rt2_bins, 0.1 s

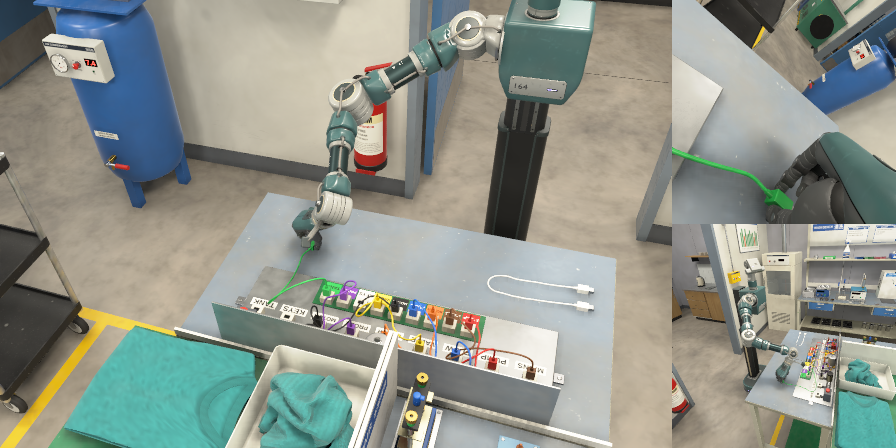R 470 -476 817, -19 6 -98, -28 -96 -1, 4, tips 15 33 125, 16 59 126, 6 44 75, -10 40 67, -21 39 60. Base. Camera 1565 33 2003, -68 -27 -68, -32 94 -5

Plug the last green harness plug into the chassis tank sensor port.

0 128 128 128 128 128 128 255 128 127 127 127 129 127 128 128 128 128 128 128 128 128 128 128 128 128
